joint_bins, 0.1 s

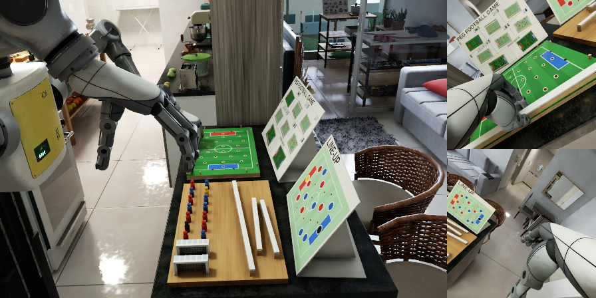R joints 10 117 16 112 107 -70 32, 519 -473 484, 0 0 -100, 100 0 0, 104, tips 9 -10 133, 25 112 135, 7 113 135, -11 113 131. L joints 54 101 -103 126 6 -30 99, 475 460 52, 0 0 -100, -100 -4 0, 9, tips 16 -36 135, 26 -61 135, 8 -61 135, -11 -43 72. Torso joints 919. Base. Camera 642 -943 730, -2 89 -45, 100 0 -5

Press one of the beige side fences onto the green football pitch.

128 128 128 128 128 128 128 255 128 128 128 128 128 128 128 128 128 128 128 128 126 126 129 126 125 128 131 0 130 114 122 127 134 125 127 134 125 128 128 126 128 128 128 128
